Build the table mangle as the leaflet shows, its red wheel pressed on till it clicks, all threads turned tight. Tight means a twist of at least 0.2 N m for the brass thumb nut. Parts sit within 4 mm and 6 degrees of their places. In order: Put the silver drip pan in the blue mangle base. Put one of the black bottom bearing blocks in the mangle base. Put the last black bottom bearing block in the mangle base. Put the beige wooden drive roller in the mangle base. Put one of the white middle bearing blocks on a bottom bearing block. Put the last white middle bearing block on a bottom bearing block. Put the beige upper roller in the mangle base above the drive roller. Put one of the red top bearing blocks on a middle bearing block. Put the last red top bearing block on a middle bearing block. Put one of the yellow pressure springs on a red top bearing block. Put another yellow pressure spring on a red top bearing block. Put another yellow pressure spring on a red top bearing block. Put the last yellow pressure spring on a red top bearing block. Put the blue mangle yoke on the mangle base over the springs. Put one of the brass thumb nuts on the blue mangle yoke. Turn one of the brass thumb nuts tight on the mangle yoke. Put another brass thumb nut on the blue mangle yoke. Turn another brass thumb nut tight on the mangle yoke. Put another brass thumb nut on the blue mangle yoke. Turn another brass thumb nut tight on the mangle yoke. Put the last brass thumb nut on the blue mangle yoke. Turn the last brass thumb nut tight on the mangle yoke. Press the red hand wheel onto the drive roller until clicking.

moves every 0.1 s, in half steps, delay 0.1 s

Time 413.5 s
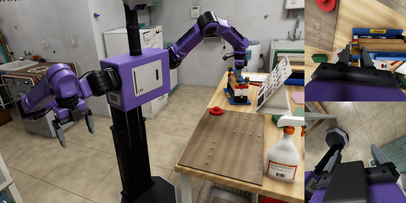C525 R427602404500600500428500431094e366588446 L626622574501600500527500596033e566529529

hold
hold
hold
L498500499500508500500
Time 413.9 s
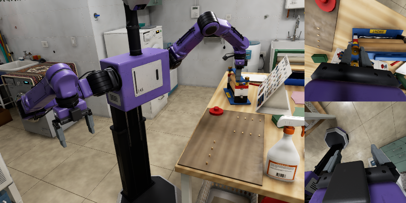C525 R427602404500600500428500431094e366588446 L626622575500600500527500596025e566529529

L498500499500544500500
L498500499500586500500e496486516
L498500499500620500500
L498500499500636500500e493478528
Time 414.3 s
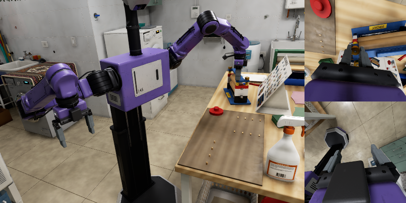C525 R427602404500600500428500431094e366588446 L626622575500600500551500586025e566528531

L498500499500642500500
L498500499500644500500e492476535
L498500499500644500500
L498500499500644500500e493476542
